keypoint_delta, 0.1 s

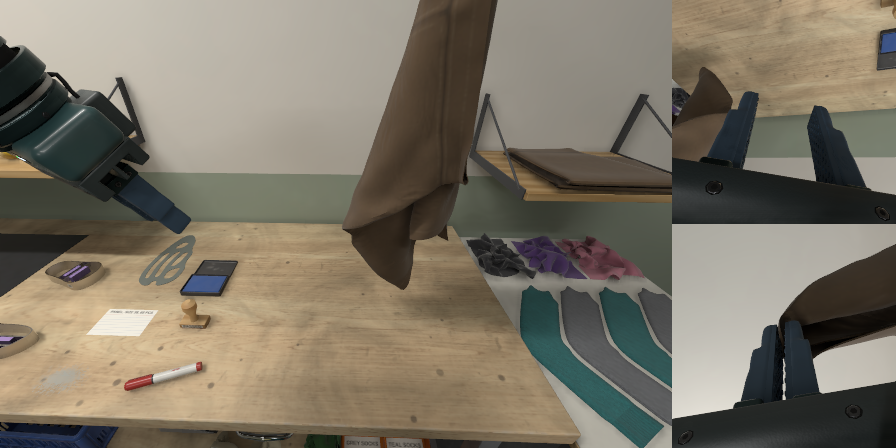R 147 -208 358, 1 18 98, 1 98 -18, 4. L -185 143 252, 24 87 43, -86 -1 51, 40. Base. Head 0 32. Camera 1209, 0 52 85, 100 0 0

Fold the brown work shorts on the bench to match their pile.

R500499498500495500500504499 L500499498500500501500500501 B446496499
